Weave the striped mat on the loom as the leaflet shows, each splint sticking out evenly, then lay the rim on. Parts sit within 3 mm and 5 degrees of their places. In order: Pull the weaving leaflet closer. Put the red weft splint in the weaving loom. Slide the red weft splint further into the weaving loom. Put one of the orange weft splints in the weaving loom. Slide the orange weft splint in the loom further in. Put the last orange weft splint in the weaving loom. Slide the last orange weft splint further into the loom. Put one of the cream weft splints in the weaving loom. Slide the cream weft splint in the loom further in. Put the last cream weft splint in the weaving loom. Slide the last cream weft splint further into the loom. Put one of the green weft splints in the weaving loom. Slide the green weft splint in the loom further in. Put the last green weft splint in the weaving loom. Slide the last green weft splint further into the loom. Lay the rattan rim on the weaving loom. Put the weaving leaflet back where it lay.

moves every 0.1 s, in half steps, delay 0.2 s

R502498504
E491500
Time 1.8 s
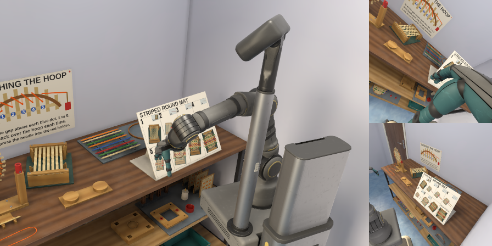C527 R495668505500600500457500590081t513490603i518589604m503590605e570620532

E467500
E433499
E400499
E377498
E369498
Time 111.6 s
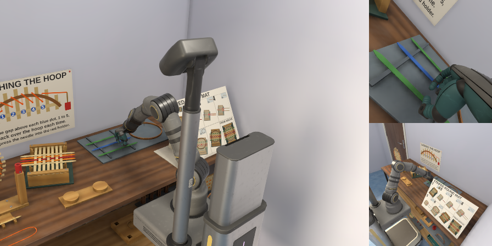C527 R441733640501600500433501574007t514526591i515553592m505537562e491645564

R499530502
R499520502
hold
R500504500
hold
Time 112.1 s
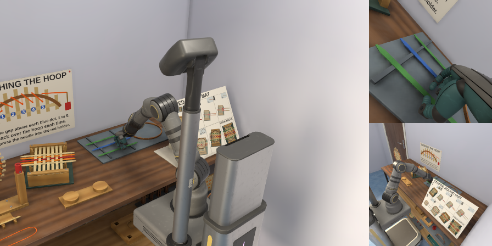C527 R441738640500600500433500574007t514526591i515553592m505537562e491646567

hold
hold
Rt500504500i500495500
hold
hold
Rt500503500i500495500
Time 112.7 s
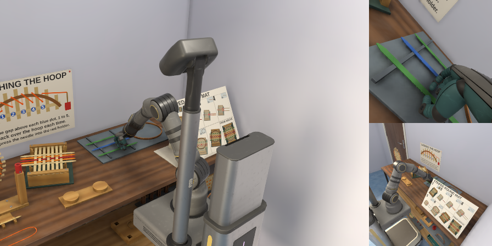C527 R441739640500600500433500574004t514527591i515551592m505537562e491646567

Ri500495500
Rt500498500i500499500
Rt501501498i501498498
Rt501503497i501497497m500500498
R501496503m500500497
R501492503t500504499i500496499
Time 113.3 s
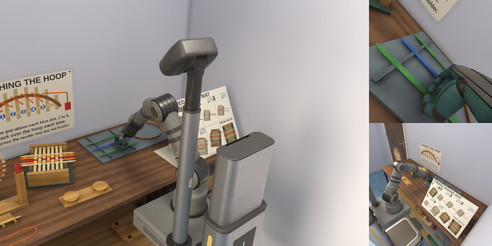C527 R440739640500600500433499574001t514528591i515547592m505537562e491646567

R500480500m500500497
R500468500
R500460500t500505498i501495497m500500497
R502458501
R502466501
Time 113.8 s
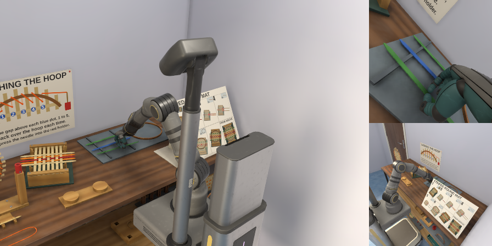C527 R441737640500600500433500574000t515529590i515547592m505537558e491645566

R502480501500502500500i501494497m500500498
hold
hold
Rm500501498
hold
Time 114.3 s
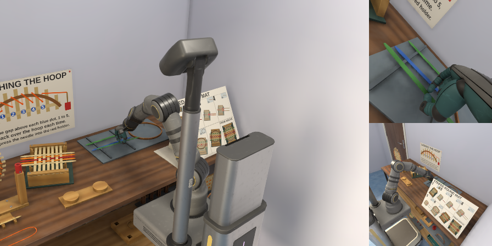C527 R441731640499600500433499574000t515529590i515547592m505537555e492644563

Rm499498499
Rt500503499m499498499
Rm499498500
hold
Rm500499501
hold
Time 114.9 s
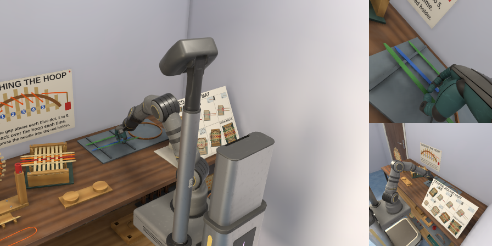C527 R441730640499600500433499574000t515529591i515547593m505536553e492644563

hold
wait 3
R490492489500506500500
R480486474499512502500
R461476452499522502500
R448468435499532502500
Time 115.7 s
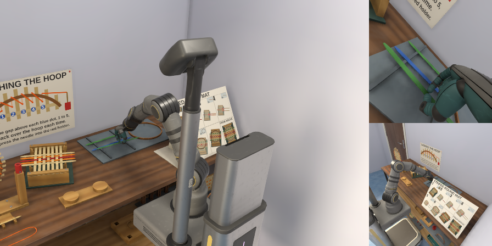C527 R440730640499600500434499575000t515529591i515546592m505535554e492644562

R434462422501538503500e448518386
R427460418502540504500
R422472427502532504500
R420488442502522504500
R428506460502512501500
